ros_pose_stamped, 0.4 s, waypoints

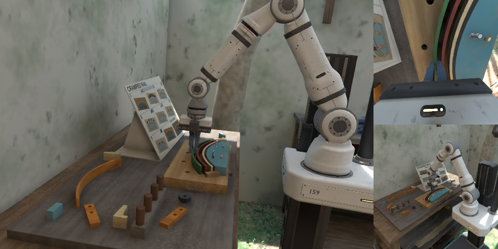R 97 -453 85, 0 0 -100, -10 100 0, 6. Base. Camera 1165 -223 457, -94 -23 -25, -26 96 7
pose: {position: {x: 0.0970, y: -0.4530, z: 0.0852}, orientation: {x: -0.049, y: 0.999, z: -0.002, w: 0.001}}
gripper: {position: 0.0063}
base: {forward: 0.0000, left: 0.0000, turn_left: 0.000}

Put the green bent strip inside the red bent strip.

pose: {position: {x: 0.0962, y: -0.4436, z: 0.0830}, orientation: {x: -0.045, y: 0.999, z: 0.000, w: -0.003}}
gripper: {position: 0.0002}
base: {forward: 0.0002, left: 0.0000, turn_left: 0.000}
